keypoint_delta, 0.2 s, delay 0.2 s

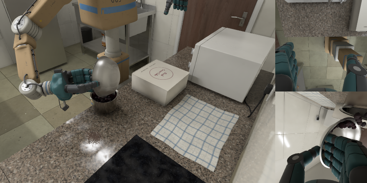R -176 452 642, 99 -8 12, -10 28 96, 9, tips 0 -12 178, 43 22 183, 14 22 183, -14 22 183, -43 22 183. L 262 286 1335, 0 100 0, -64 0 -77, 156, tips 0 97 180, 43 -93 183, 14 -93 183, -14 -93 183, -43 -93 183. Camera 671, 2 61 79, 100 -3 0

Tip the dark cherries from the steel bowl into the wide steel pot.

R484477516499491502503494482t500523488i500490496m500490497r500490497l500490496 L500500500
